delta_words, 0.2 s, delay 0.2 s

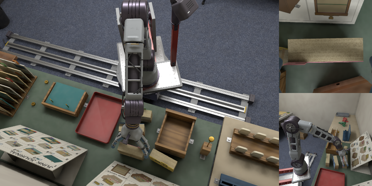R -141 1112 272, -15 88 -46, -95 0 31, 126, tips 18 -80 143, 18 80 143, -18 80 143, -18 -80 143. Base. Camera 1197, -8 89 45, 100 9 0

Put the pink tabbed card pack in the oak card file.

R down 20t500505503i500493504m500493504r500507504 B500500500
